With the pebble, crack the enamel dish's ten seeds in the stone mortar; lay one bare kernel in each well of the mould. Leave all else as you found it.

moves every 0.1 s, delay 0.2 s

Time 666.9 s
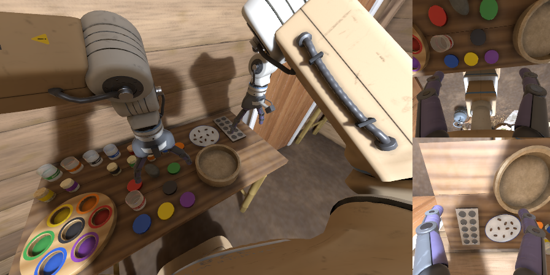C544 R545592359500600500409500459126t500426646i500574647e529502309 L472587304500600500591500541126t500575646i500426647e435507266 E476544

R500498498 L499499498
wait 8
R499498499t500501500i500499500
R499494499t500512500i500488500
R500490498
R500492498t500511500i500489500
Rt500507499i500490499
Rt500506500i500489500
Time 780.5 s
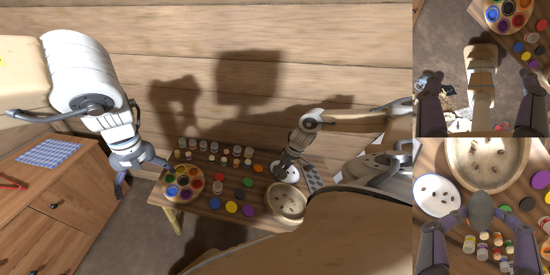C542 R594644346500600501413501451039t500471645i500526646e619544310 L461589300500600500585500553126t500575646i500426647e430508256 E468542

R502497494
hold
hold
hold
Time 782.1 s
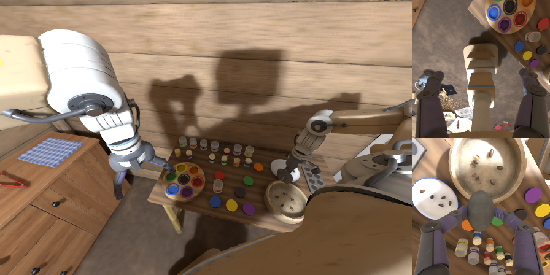C542 R596644340500600500417500445039t500471645i500526646e622540305 L461589299500600499585500553126t500575646i500426647e429508256 E468542

B490508501
R501502506
hold
hold
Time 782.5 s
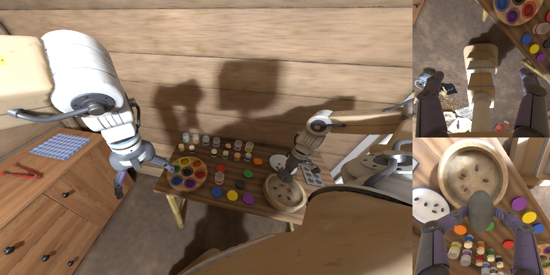C541 R597643343500600501417501445039t500471645i500526646e622541309 L461589302500600501585500553126t500575646i500426647e430509260 E468542

hold
hold
hold
hold
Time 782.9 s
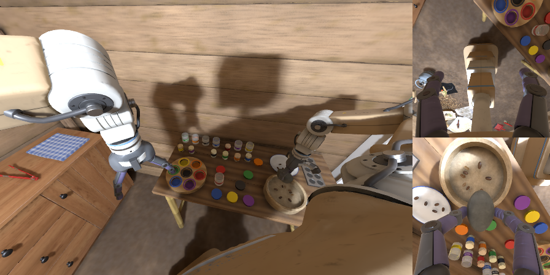C542 R597644341500600500417500445039t500471645i500526646e622540305 L461589300500600500585500553126t500575646i500426647e429508256 E468542

hold
hold
hold
hold
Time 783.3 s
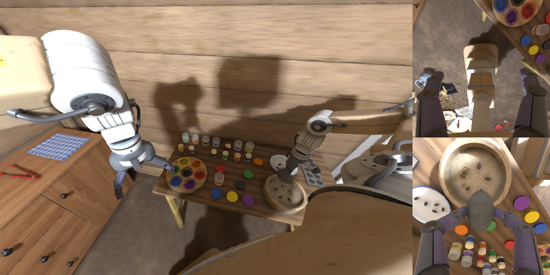C542 R597644341500600500417500445039t500471645i500526646e621540306 L461589301500600500585500553126t500575646i500426647e430508256 E468542

L499499497
R500497499 L499501498
R500497499e501505499 L500506498e504507501
Re502509497 L500510498e504512501
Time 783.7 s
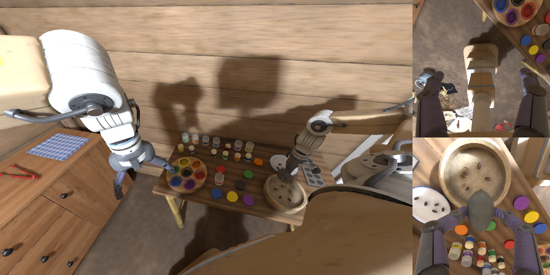C542 R597644341500600500417500445039t500471645i500526646e622540306 L461589300500600500585500553126t500575646i500426647e429508256 E468542

Re502511496 L500512498e504515501
Re502512496 L499514498e503517501
Re502513496 L499517497e503519501
Re502514496 L499517497e503520501
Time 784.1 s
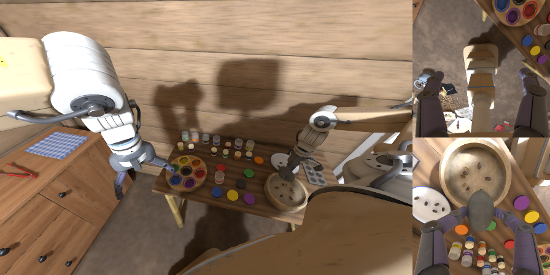C542 R597639341500600500417500445039t500471645i500526646e623538304 L461589301500600500585500553126t500575646i500426647e430508256 E468542

Re502514497 L500516498e504519501
Re501514497 L500515498e504517501
Re501512498 L499513498e503514501
Re500510499 L499510498e503511501
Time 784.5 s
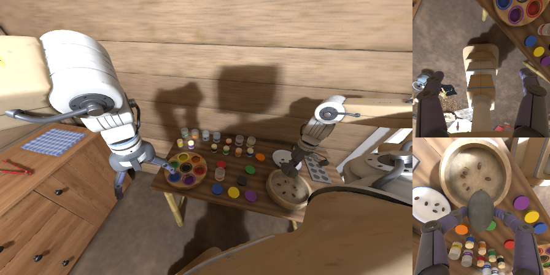C542 R597630341500600500417500445039t500471645i500526646e624535302 L461589300500600500585500553126t500575646i500426647e430508256 E468542

R499499499 L500506498e503507500
R499499498 Le503505501
hold
hold
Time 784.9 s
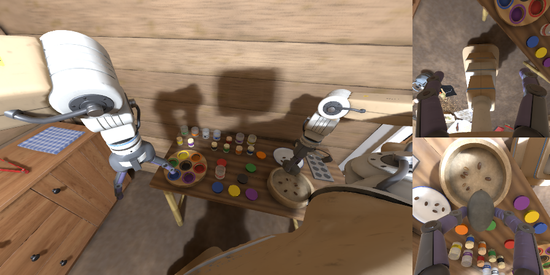C542 R597626341500600500417500445039t500471645i500526646e625535301 L461589300500600500585500553126t500575646i500426647e430508256 E468542

hold
hold
hold
hold
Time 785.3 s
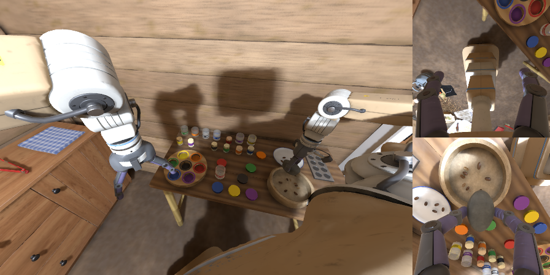C542 R597626341500600500417500445039t500471645i500526646e625535301 L461589300500600500585500553126t500575646i500426647e430508256 E468542

hold
hold
hold
hold
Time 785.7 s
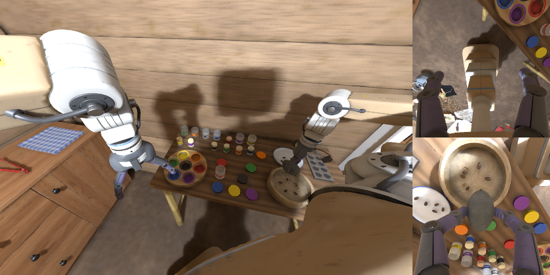C542 R597626341500600500417500445039t500471645i500526646e625535301 L461589300500600500585500553126t500575646i500426647e430508256 E468542

hold
hold
Re497494503
Re497491504
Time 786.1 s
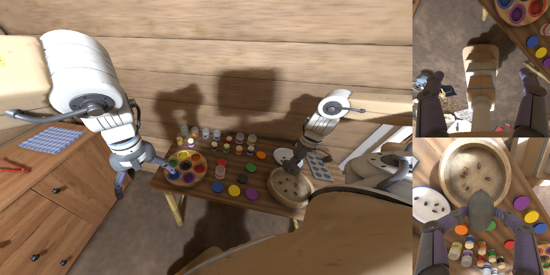C542 R597626341500600500417500445039t500471645i500526646e624535301 L461589300500600500585500553126t500575646i500426647e430508256 E468542

Re497491504
Re497489503
Re496491504
Re496491504
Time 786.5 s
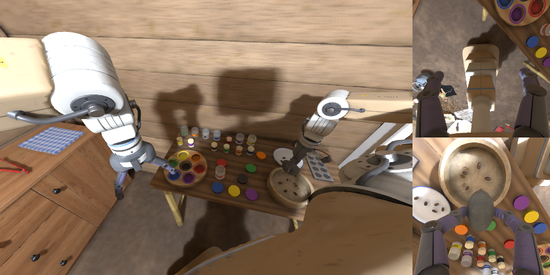C542 R597627341500600500417500445039t500471645i500526646e624532302 L461589300500600500585500553126t500575646i500426647e430509257 E468542

Re496491504
hold
hold
hold
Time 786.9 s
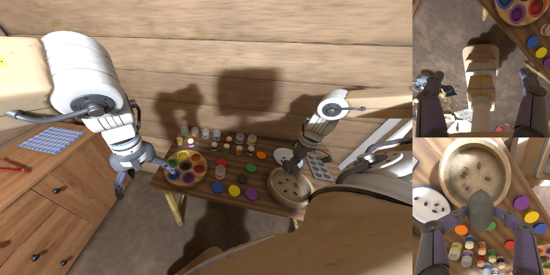C542 R597627341500600500417500445039t500471645i500526646e622527303 L461589300500600500585500553126t500575646i500426647e430509257 E468542

hold
hold
hold
hold
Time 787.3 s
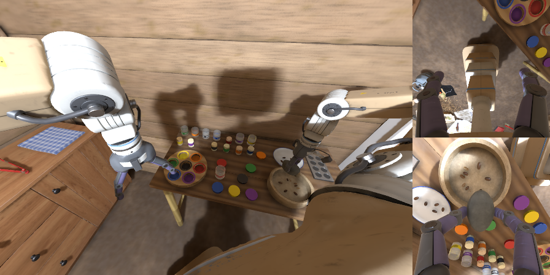C542 R597627341500600500417500445039t500471645i500526646e622527303 L461589300500600500585500553126t500575646i500426647e430509257 E468542

hold
hold
hold
hold
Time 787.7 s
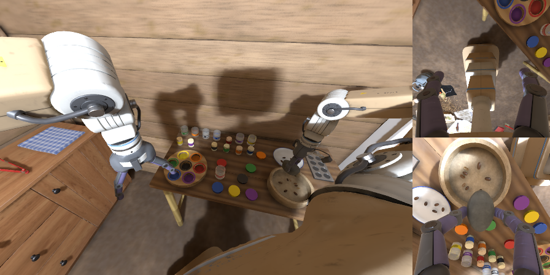C542 R597627341500600500417500445039t500471645i500526646e622527303 L461589300500600500585500553126t500575646i500426647e430509257 E468542

R500566499
R501620498500501501500
R503539496
R501416497501501499500
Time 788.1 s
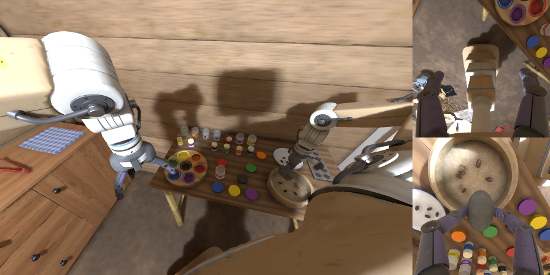C542 R597646342499600499417499445039t500471645i500526646e622534307 L461589301500600500585500553126t500575646i500426647e430509257 E468542

R493411497501512499500i500455475
R485472500500526499500 L497498494
R480516507499533500500
R480526510499534500500
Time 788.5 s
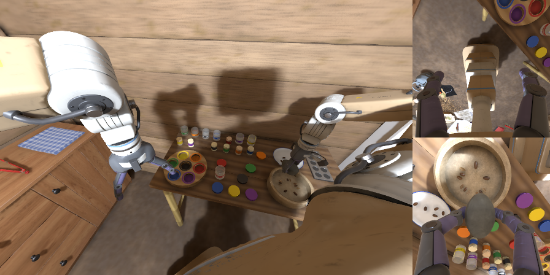C542 R595630342500600501410500456035t500472645i500524645e622529304 L461589300500600500585500553126t500575646i500426647e429509257 E468542

R479525509500535500500
R479522506501534500500
R485513502501523500500
R493503499
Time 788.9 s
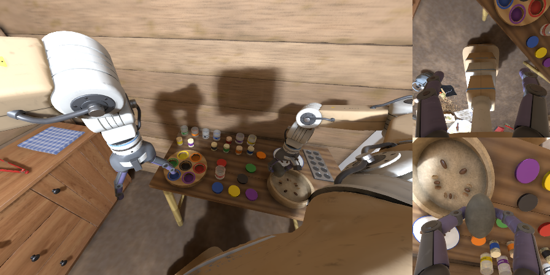C542 R586641345500600499400500507036t500472645i500524645e618543310 L461589300500600500585500553126t500575646i500426647e430509256 E468542

hold
hold
R501498499500500500500
hold
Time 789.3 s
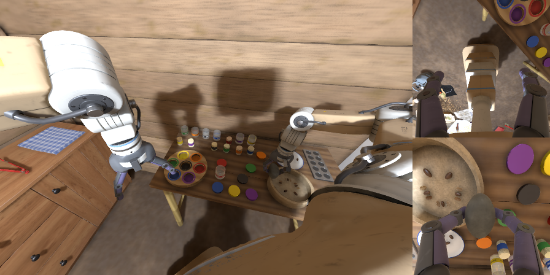C542 R584644346500600500402500521036t500472645i500524645e617549312 L461589300500600500585500553126t500575646i500426647e430509256 E468542

R499497498
R499497498
hold
hold
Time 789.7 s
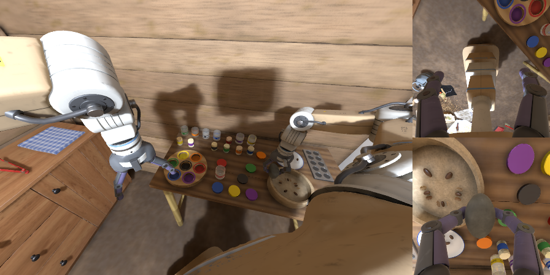C542 R584644346500600500402500521036t500472645i500524645e616549312 L461589300500600500585500553126t500575646i500426647e429509256 E468542

hold
hold
hold
hold
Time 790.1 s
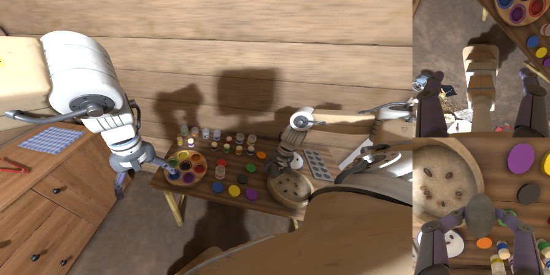C542 R584644346500600500402500521036t500472645i500524645e617549312 L461589300500600500585500553126t500575646i500426647e430509256 E468542

hold
hold
R503494510
R508492524
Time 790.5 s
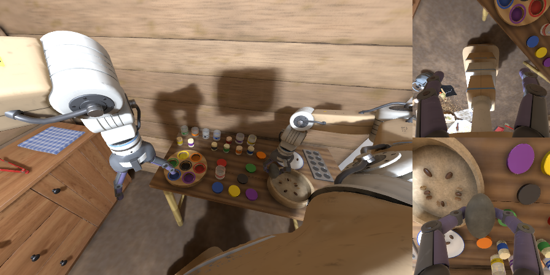C542 R584644346500600500402500521036t500472645i500524645e617549312 L461589300500600500585500553126t500575646i500426647e430509256 E468542

R511499536500501500500
R513509542
R511524535
R508535524501501499500
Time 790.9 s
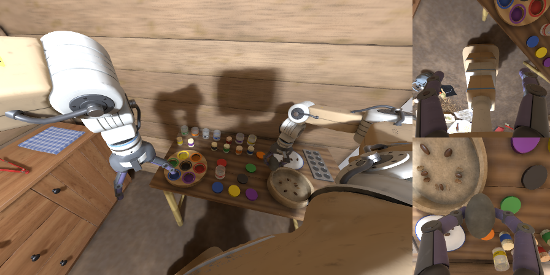C542 R588644359499600499402499521036t500472645i500524645e613553315 L461589300500600500585500553126t500575646i500426647e430509257 E468542

R504536512
R502531503
R501523500
R500515499t500526491i500464484
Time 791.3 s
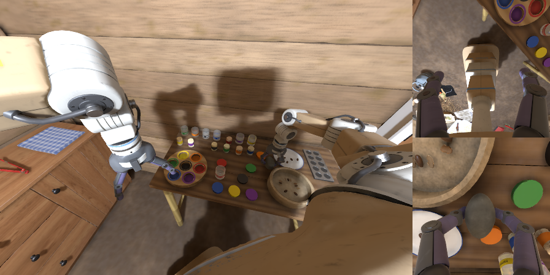C542 R591659368499600499403499522036t500472645i500524645e602565321 L461589300500600500585500553126t500575646i500426647e429508256 E468542

R499507498t500509498i500487497
Rt500499500i500501500
Rt500497500i500503500
Rt500496500i500505500
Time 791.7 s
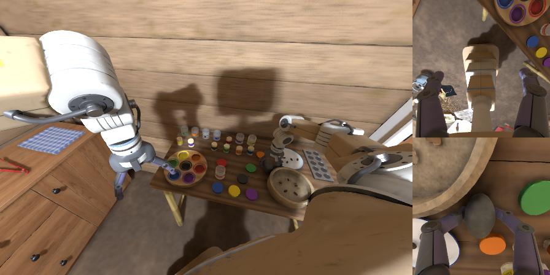C542 R591665369500600500403500522037t500471645i500525645e598569322 L461589300500600500585500553126t500575646i500426647e430509256 E468542

R500499498t500491501i500511501
Ri500511501
Rt500496501i500508501
Ri500505501
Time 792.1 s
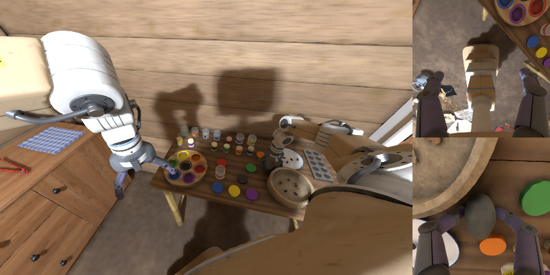C542 R591666369500600500403500522050t500464645i500531646e598569322 L461589300500600500585500553126t500575646i500426647e430509256 E468542

Ri500503501
R500497498i500503501
R500490498
R500483497
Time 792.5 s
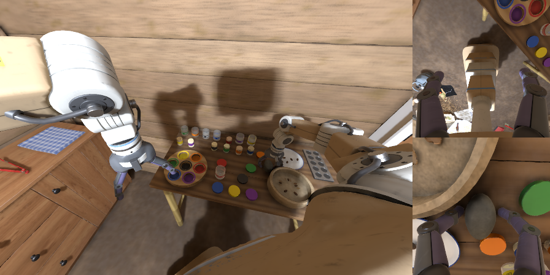C542 R591665369500600500403500522058t500462646i500537647e598569322 L461589300500600500585500553126t500575646i500426647e430509256 E468542

R500486497i500499500
hold
hold
hold
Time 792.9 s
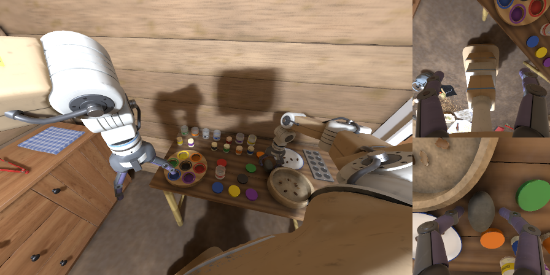C542 R591661369500600500403500522060t500462646i500539647e600567322 L461589300500600500585500553126t500575646i500426647e430509256 E468542

hold
Rt500505500i500495499
hold
Rt500505500i500495500
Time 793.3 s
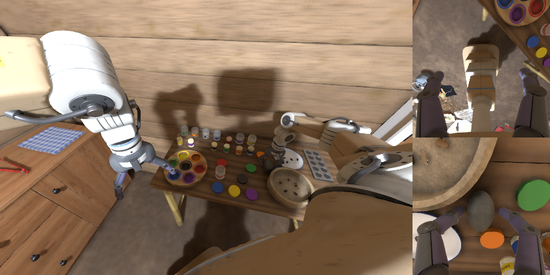C542 R591661369500600500403500522059t500462646i500538647e600567322 L461589300500600500585500553126t500575646i500426647e430509256 E468542

Rt500505500i500495500
Rt500505500i500495500
Rt500505500i500495500
Rt500500499i500495500
